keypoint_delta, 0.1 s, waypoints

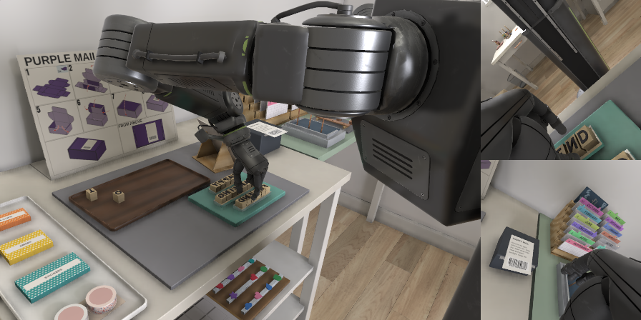R 252 225 964, 0 100 0, -37 0 93, 81, tips 13 -10 103, 18 89 104, 3 90 105, -11 90 102, -24 88 86. L 52 417 703, -1 100 3, -80 -3 60, 15, tips 13 -20 105, 13 -58 106, 5 -37 55, -9 -35 48, -19 -34 44. Base. Camera 1275, 4 43 90, 100 -9 0

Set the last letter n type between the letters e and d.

R499500499501499501501499501 L501462521456491478460501518t500500500i500500500m500500505r500501506l500501504 B500500500
